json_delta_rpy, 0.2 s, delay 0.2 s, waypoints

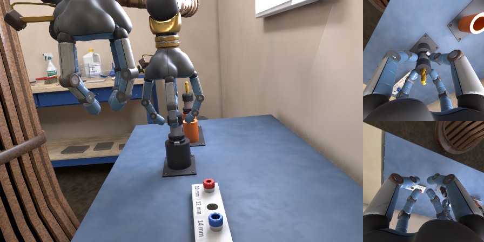R 513 -190 242, 0 0 -100, 13 99 0, 32, tips 0 -26 179, 26 0 179, 0 26 179, -26 0 178. L 555 48 142, 0 0 -100, -30 95 0, 51, tips 0 35 179, 35 0 178, 0 -35 179, -36 0 179. Camera 795 -589 330, -31 91 -28, 95 30 -9

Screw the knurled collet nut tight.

{"right": {"position": {"x": 0.1, "y": 0.0, "z": 0.5}, "rotation": {"roll": -0.1, "pitch": 0.2, "yaw": 0.1}, "grip": 0.16, "thumb": {"thumb_x": 0.0, "thumb_y": -0.9, "thumb_z": 0.2}, "index": {"index_x": 0.4, "index_y": 0.0, "index_z": -0.3}, "middle": {"middle_x": 0.0, "middle_y": 0.3, "middle_z": 0.1}, "ring": {"ring_x": -0.1, "ring_y": 0.0, "ring_z": 0.0}}, "left": {"position": {"x": 0.8, "y": -0.6, "z": 1.3}, "rotation": {"roll": 0.0, "pitch": -0.4, "yaw": 45.4}, "thumb": {"thumb_x": 0.0, "thumb_y": 0.7, "thumb_z": -1.0}, "index": {"index_x": 0.6, "index_y": 0.0, "index_z": 0.5}, "middle": {"middle_x": 0.0, "middle_y": 0.0, "middle_z": -0.1}, "ring": {"ring_x": 0.1, "ring_y": 0.0, "ring_z": 0.0}}}
